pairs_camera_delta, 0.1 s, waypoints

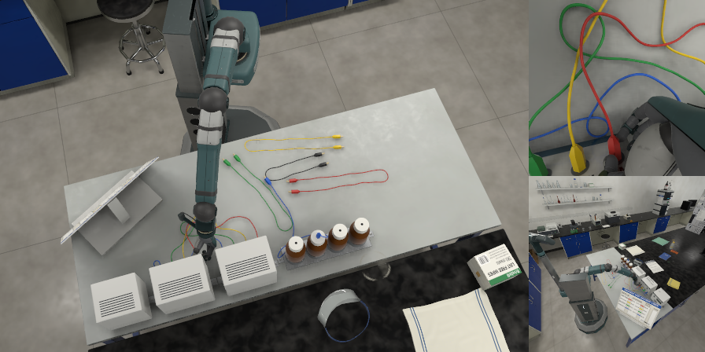R -235 308 1952, -40 91 12, 49 11 86, 12, tips 19 27 107, 18 66 108, 6 43 70. Base. Camera 1943, -3 -41 -91

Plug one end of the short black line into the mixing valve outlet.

position x=+3 y=-6 z=-1 rotation rx=-0.5 ry=+0.1 rz=+0.3 grip=-2 thumb thumb_x=-1 thumb_y=+0 thumb_z=+0 index index_x=-1 index_y=+0 index_z=+0 middle middle_x=+0 middle_y=+0 middle_z=+3 | base forward=+0 left=+0 turn_left=+0.0
